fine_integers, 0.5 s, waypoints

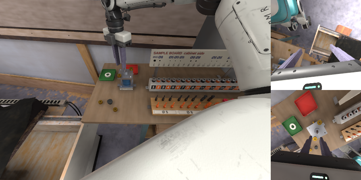R 562 -155 195, 0 0 -100, -91 -41 0, 35. L 318 305 345, 0 0 -100, 0 100 0, 128. Base. Head -26 50. Camera 139 -34 489, 57 -29 -77, -45 -90 0
56184,-15514,19521,-26345,17047,-17,3497,31793,30497,34468,-23,31412,-14,12800,0,0,0,-4620,8737

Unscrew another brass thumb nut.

58213,-22002,19429,-17406,26174,-52,3497,31800,30509,34459,-22,31414,-9,12800,8,-4,-1,-4617,8735
